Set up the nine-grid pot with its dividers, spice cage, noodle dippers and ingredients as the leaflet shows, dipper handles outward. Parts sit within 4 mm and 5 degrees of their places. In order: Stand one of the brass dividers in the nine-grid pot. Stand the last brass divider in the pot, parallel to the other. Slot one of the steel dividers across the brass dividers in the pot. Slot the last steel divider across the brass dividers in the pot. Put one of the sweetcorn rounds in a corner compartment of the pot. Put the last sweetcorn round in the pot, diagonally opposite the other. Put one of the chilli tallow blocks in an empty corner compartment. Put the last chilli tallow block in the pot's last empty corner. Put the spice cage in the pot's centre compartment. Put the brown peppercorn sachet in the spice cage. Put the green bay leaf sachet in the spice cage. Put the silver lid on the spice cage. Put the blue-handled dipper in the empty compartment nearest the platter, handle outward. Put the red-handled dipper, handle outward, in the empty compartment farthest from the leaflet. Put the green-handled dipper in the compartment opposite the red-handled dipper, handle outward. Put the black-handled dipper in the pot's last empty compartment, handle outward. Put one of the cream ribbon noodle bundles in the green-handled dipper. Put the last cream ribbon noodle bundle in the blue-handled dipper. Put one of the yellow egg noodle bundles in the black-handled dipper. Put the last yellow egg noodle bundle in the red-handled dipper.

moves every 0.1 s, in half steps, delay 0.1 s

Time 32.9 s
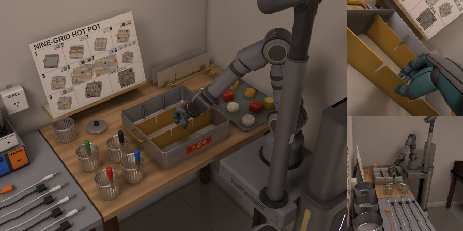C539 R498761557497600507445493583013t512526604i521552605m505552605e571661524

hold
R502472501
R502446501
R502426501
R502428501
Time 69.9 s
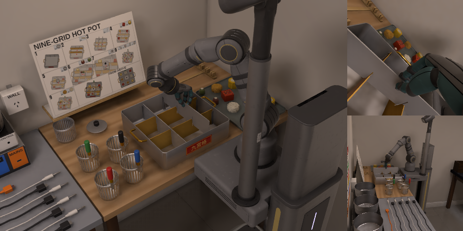C539 R502750576509600502583491555000t513533604i520542606m505543605e539665533

hold
R502516501
R500536500
R500552500
R500556500
R502546501
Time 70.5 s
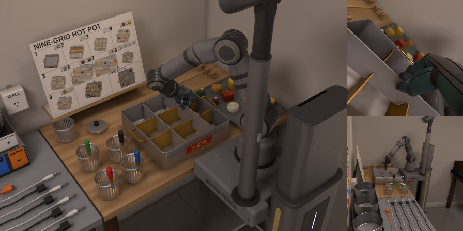C539 R502756576510600502583491555000t513533604i520542606m505543605e536666534

R502536501t501511496i498494498m500496498
R502520501500500500500t500504499i499498500m500499500
Rt500499500i500501500m500501500
Rt500499500m500502500
Rt500499500i500503501m500502500
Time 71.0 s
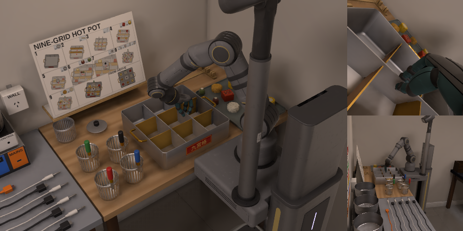C539 R502762576510599502583491555000t513531605i520542605m505544605e534668536

Rt500499500i500505501m500503500
Rt500495499i501509500m500506500
Rt500494499i500509499m500507500
Rt500495500i500509499
Rt500499500i500505499
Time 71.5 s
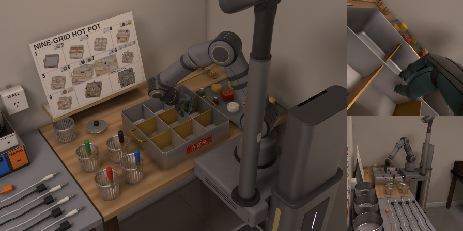C539 R502762576510599502583491555011t513526604i520549605m505550605e534668536

Ri500502500
hold
hold
R500482503
R500464503
R500440503
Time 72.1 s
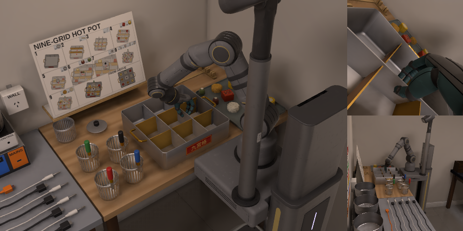C539 R502760576510600502583491555014t513525604i520553605m505552605e534667535

R502426501
R502428501
R502442501
R502464501
hold
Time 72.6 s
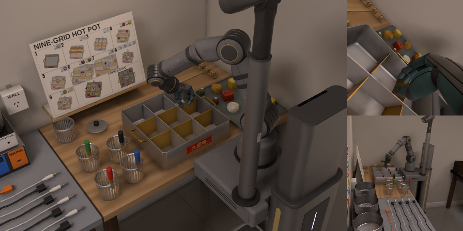C539 R502748576510600502583491555014t513526604i520553605m505552605e540664532

hold
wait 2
Rt500499501i500502501
Rt500492502i500511502m500494495
Rt500479502i498524502m499485480
Rt500470499i497530499m500484465
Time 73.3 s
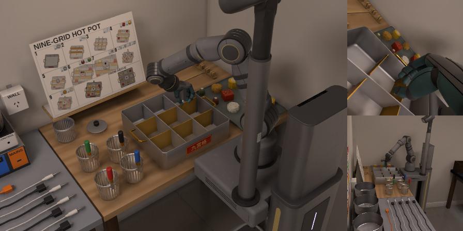C539 R502747576510600502583491555023t513518606i520563607m505545599e540664532

Rt500471497i494526496m500491465
Rm501499480
Ri496507498m501500492
Rm500501496
hold
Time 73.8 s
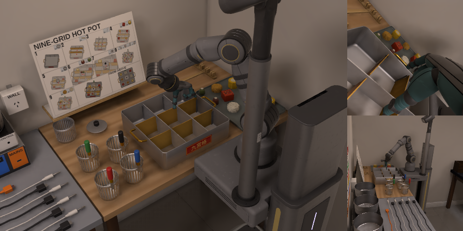C539 R502747576510600502583491555060t512490603i513590604m505536565e540664532

B500501500
B499507500
B497520500
B495535500
B493548500
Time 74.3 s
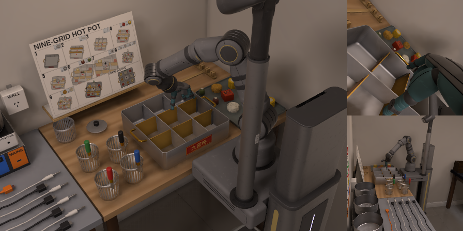C539 R497747571509600502583491555061t513489603i513589604m505537562e535664527

B492557500
B491562500
B491564500
B491562500
B492557500
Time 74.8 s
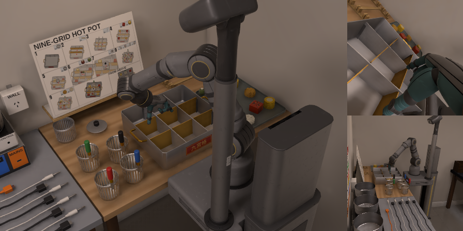C539 R474747549510599502583491555061t512489603i513589604m505537562e512664506

B493547500
B495534500
B497519500
hold
R502500504500500500500
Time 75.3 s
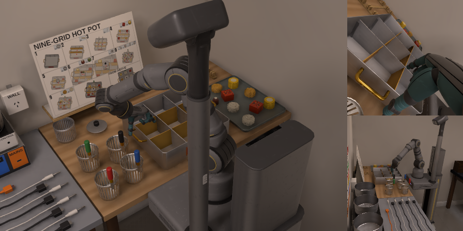C539 R463747539510599502583491555061t512489603i513589604m505537562e502664495

hold
hold
hold
hold
hold
R519500522502498501500t500510501i500495501
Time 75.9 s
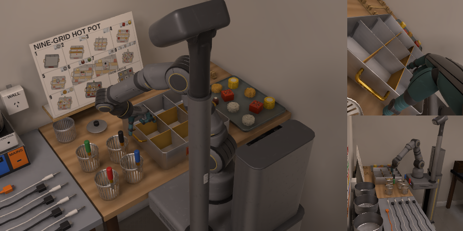C539 R463747539510599502583490555061t512489603i513589604m505537562e501664495

R539502542500496503500t500515502i500489502
R566502572502494504500t500508501i500491501
R586502592502492504500t500505500i500493500
R596502605504492505500t500503500i500495500
R602504611502492507500t500502500
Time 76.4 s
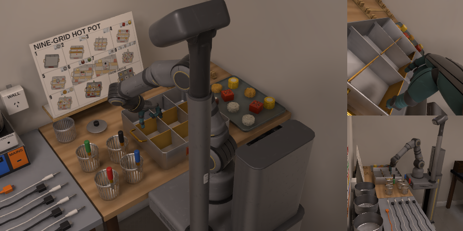C539 R475747552508600504581492558043t513502605i513577605m505537562e507662495

R603504612504492508500t500508500i500492501m500500499
R605504614505490506500t500501500i500498500m500499500
R605504614505490506500t500505500i500494500m500499499
R606504612505490506500t500498500i500502500m500500501
R605504614505490506500
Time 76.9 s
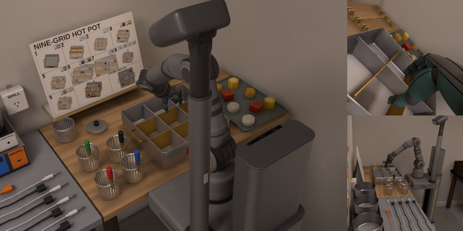C539 R495748575502600506577494563034t513507605i513571606m505536562e512662498

R605504614505490506500
R605504614505490506500
R605504614504490505500
R605502614504490505500
R605502614505490506500
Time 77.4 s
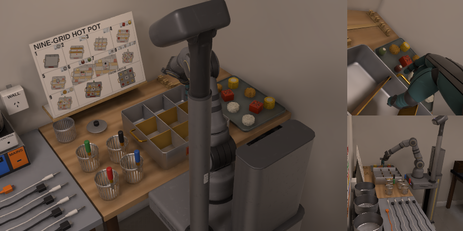C539 R516749597498600508573496568038t513504605i513574606m505537563e514664507

R604504615505492506500
R604504615504492508500
R604504615504492508500
R604504615504490508500
R605504614505490506500
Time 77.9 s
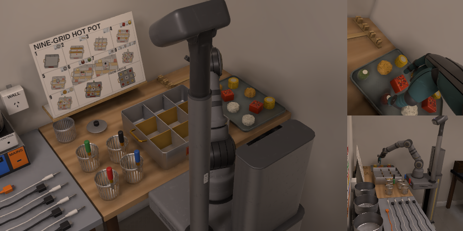C539 R536750619492599509569499572038t513504605i513574606m505537563e520673522

R603508612505490506500
R600516610505490506500
R592528604504490508500
R571542578
R547548550
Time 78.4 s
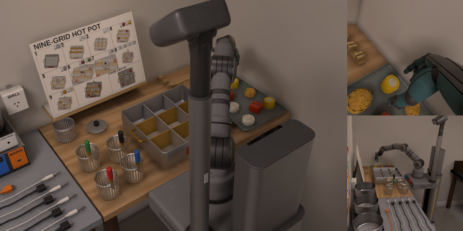C539 R555754640488599510564500577039t513504605i513574606m505537563e534691538

R522538524
R507522510
hold
hold
R499500502
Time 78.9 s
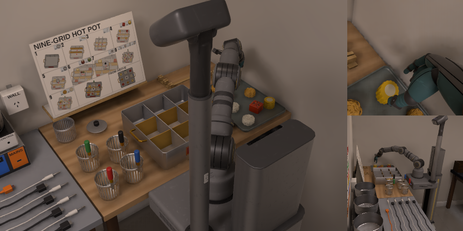C539 R558759643487599511564500577039t513504605i513574606m505537563e536697541

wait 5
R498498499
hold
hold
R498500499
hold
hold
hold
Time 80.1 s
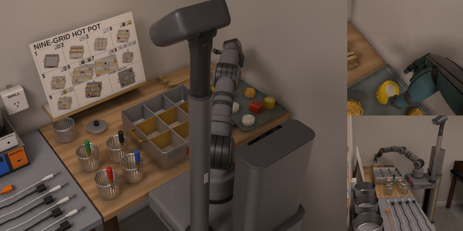C539 R558759643487599511564500577039t513504605i513574606m505537563e536697540

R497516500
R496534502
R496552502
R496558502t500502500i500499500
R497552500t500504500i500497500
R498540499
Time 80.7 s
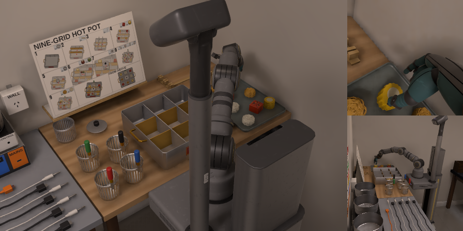C539 R557766643487599511564500577038t513505605i513574606m505537563e535700542

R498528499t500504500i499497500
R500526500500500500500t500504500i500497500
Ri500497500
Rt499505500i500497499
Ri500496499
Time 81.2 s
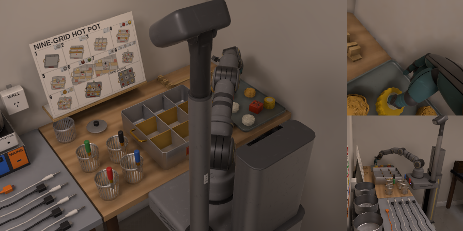C539 R557768643486598511564501577034t514506604i513569606m505537563e536701542

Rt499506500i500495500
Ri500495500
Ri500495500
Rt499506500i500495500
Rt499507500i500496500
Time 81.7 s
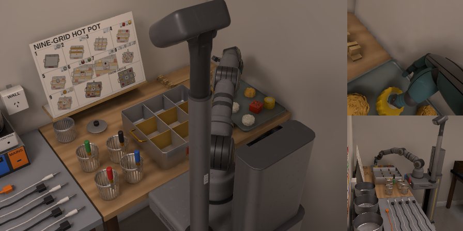C539 R557768643485598511564501577030t514507604i513562605m505537563e536701542

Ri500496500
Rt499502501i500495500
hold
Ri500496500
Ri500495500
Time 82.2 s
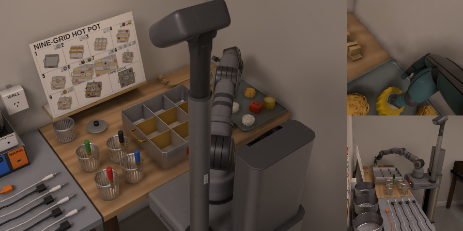C539 R557768643485598511564501577028t514506604i513556605m505537563e536701542

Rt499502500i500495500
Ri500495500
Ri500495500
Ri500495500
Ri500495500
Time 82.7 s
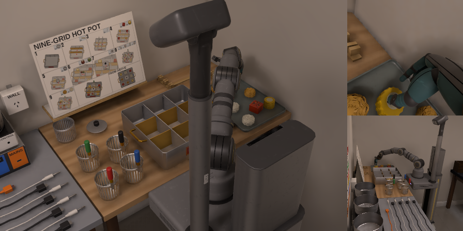C539 R557768643485598511564501577024t514506604i513549606m505537563e536701542

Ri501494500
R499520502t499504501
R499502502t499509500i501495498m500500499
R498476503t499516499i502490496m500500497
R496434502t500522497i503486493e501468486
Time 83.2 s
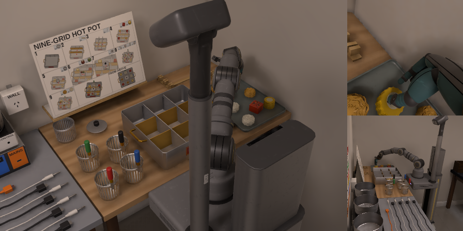C539 R557768643485598510564502577019t514507604i514541605m505537562e536700542

R493392500t500519497i502488494m500500497
R474376481t501513498i502491496m500500497
R449384464t499496502i498512505m500500503
R419414444t499500502i498510505
R397446430t499503501
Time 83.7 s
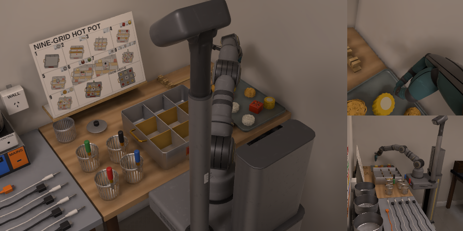C539 R553749640486598511564500577001t513523604i515536603m505537560e533687535

R384474421t500506500m500500501
R381488416t500507500
R379494414t500506500
R376494415t500505500
R376496415t500505500
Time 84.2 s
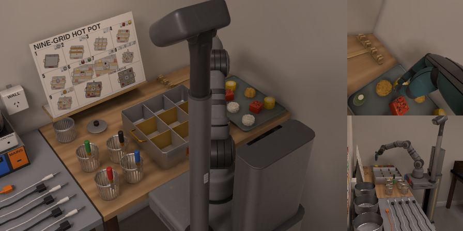C539 R530743625487598512564499577000t513530604i514542605m505537562e521672521

R376496415t500505500e464464438
R378496416t500505500e472470441
R378496416t500503499i500496499e475474446
R375496416t501504498i501494498m500500498
R378496416t501504498m500500497
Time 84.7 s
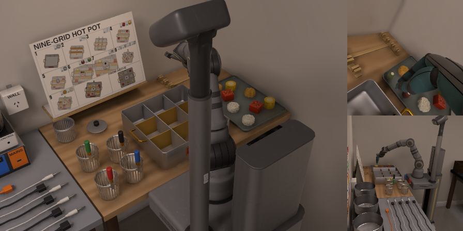C539 R505742608486598512564500577000t513533605i514543605m505537562e514665510

R378496416
R378494416i500497499m500500497
R378494416
R378496416i500498499m500500499
R381500418i501497499
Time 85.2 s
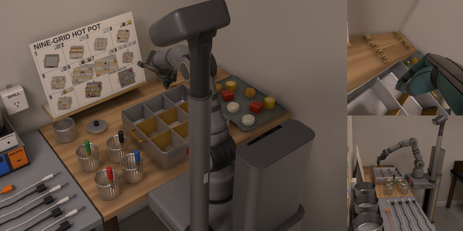C539 R481741591486598512564500577000t513532605i514541605m505537558e510663503

R384508421
R400528433t500504499i500499500
R421554446
R446578465t500505498i500498499
R470594480
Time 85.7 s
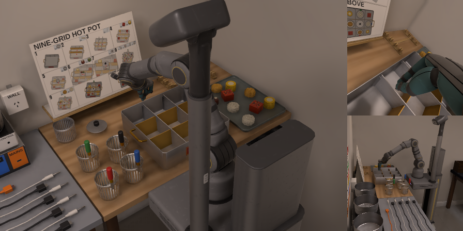C539 R460746577487598511564500577000t512533604i514542605m505537558e503666503

R487600490m500500499
R497596498
R500582500
R502562501
R502538501i501497499
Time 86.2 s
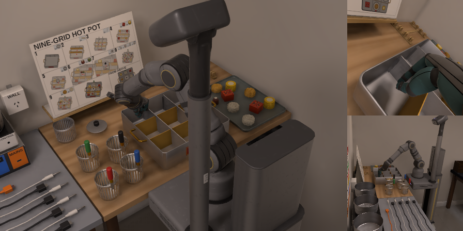C539 R458764575487598511564500577000t512534604i514542605m505537557e495671508

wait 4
Rt500503499
hold
R502500501
hold
hold
R502472501
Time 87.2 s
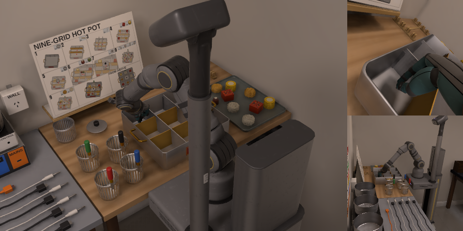C539 R458768575486598511564500577000t512534604i515543605m505537557e495672508

R503444502
R510406507
R524388515t500502499i500498499
R554398535498500499500t500494501i499506502m500500501
R584424555496500495500t500480502i498522503m500500503
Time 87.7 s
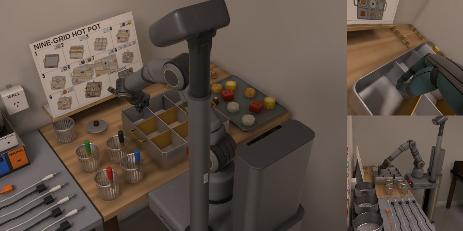C539 R461752577486598511564500577000t512533604i514544605m505537557e502666504

R609462572t500471501i498532501m500500505
R621488578495500494500t500474500i499526499
R626504582496500495500t500484499i500518498
R628510583496500495500i500511498e529506534
R628512583496500495500t500498499i499508498
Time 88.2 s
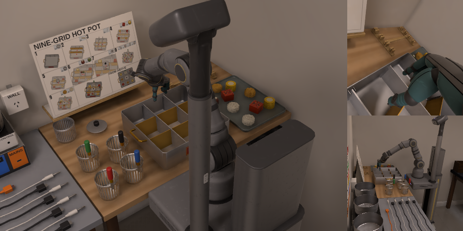C539 R484748592490599508564500577039t512503605i513572608m505537562e508665506

R628512583496500495500i499506498
R628512583496500495500i499505498
R628512583496500495500i500504498
R628514583496500495500t500501500i500504498
R628514583496500495500i500504498
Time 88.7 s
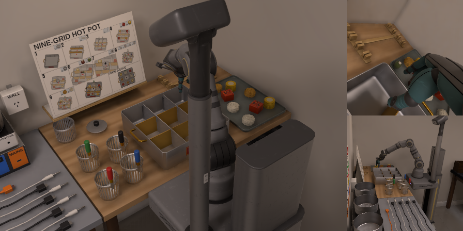C539 R509751608493600505564500577040t512503604i512575607m505537562e514669516

R628512583496500495500i500504498
R626512582496500495500i500504498
R626512582496500495500i500504498
R626514582496500495500i500504498
R624516581498500493500i500504498
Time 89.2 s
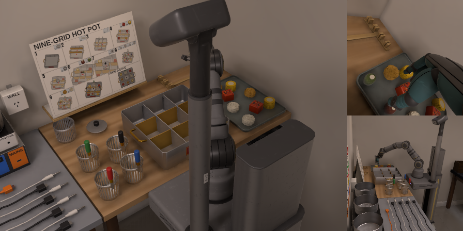C539 R534753625497600501564501577039t512504604i513575607m505537562e522678529

R618520576498500493500i500504498
R596526562i500504498
R569530544i500504498
R538524526i500504498
R518514513i500504498
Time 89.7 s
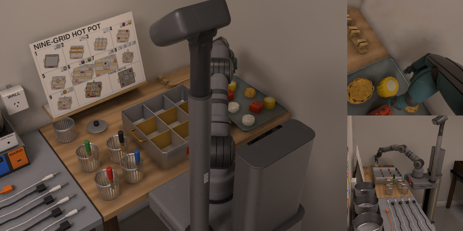C539 R553758636500600500564501577039t512504604i513575607m505537562e530692539

Ri500504498
Ri500503498
Ri500503498
Ri500503498
Ri500504498
Ri500504498
R498500499i500504498
Ri500504498
Ri500504498
R498498499
hold
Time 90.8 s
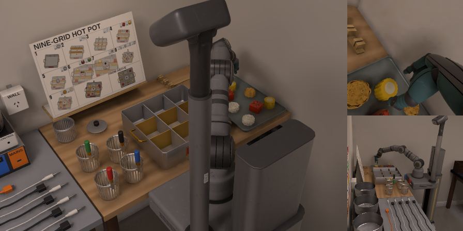C539 R553759637500600500564500577039t512504604i513575607m505537562e530692539

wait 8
R502516501
R503534502
R503552502i499503498
R502558501t501504500i500509498
R500552500t501506500i500507498
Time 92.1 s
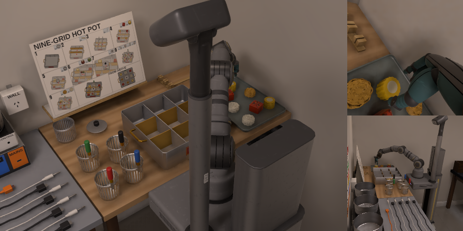C539 R554764637500600500564500577039t512504604i512575607m505537562e530695541

R500542500e504518508
R500526500t500505500i500502499e506512505
Rt500504500i500502499
Rt500504501
Rt500503500i500507498
